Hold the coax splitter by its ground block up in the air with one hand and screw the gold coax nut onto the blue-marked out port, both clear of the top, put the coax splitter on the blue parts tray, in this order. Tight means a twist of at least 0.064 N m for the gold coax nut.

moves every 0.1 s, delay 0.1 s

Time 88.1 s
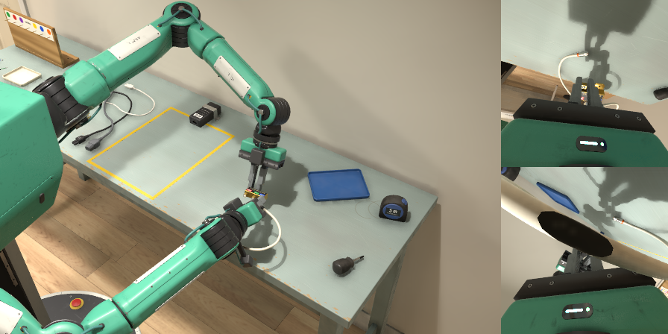C540 R501729492541531586424564513019e407721386 L496735507477591465589505455011e448655590

hold
hold
hold
hold
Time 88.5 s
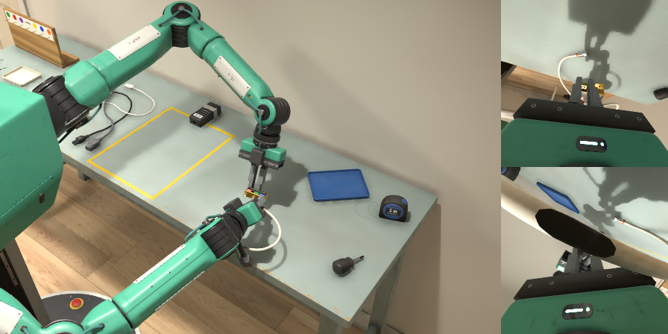C540 R501729492541531586424564513019e407721386 L496735507477591465589505455011e448655590

hold
hold
hold
R496496494500500500507
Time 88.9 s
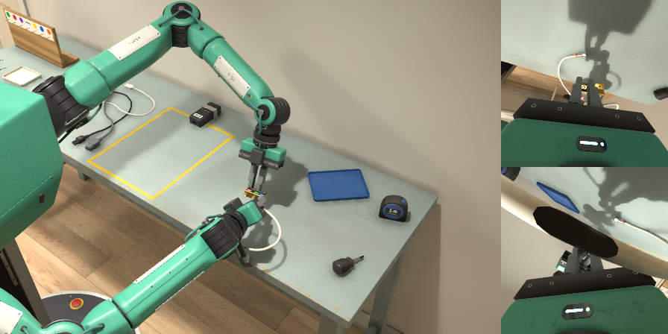C540 R501729492541531586424564513019e407721386 L496735507477591465589505455011e448655590

R492494487
R488491477
R483487469501501500500e490496467
R480485463502505503500e487492458
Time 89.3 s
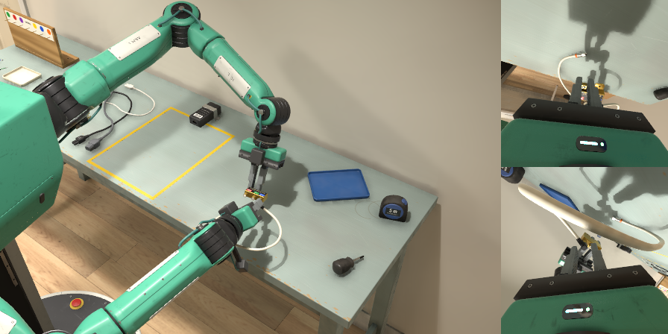C540 R497727485541531586424564513026e405721380 L496735507477591465589505455011e448655590

R478485461503510505500e484489454 L499499500
R477486463503514507500e482488456 L503500502501498499500
R477486465503515508500e480494464 L509501504502496498500
R478487467504515508500 L517504507504493497500
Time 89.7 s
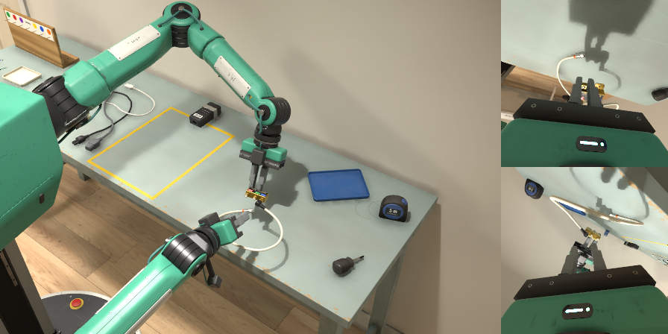C540 R488721469552532579423557528026e398716360 L498735507478591465590505457011e448655590

R478488466504516508500 L524508510506491496500
R478488465504516508500 L529510514507490495500
R479487465504516508500 L530510518508490495500
R479488466504516508500 L529510522508491495500
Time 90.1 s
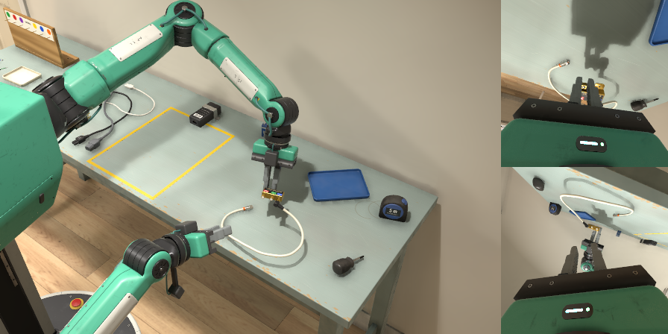C540 R480716454566535567426546549026e387721350 L509740512487595471595503469011e451653587

R480489469504515507500 L528509523508494495500
R485492476503511506500 L527508524507498496500
R490495484502507504500e493500493 L527506524506502497500e512494483
R495498492e497498496 L528504523504506497500e513496482
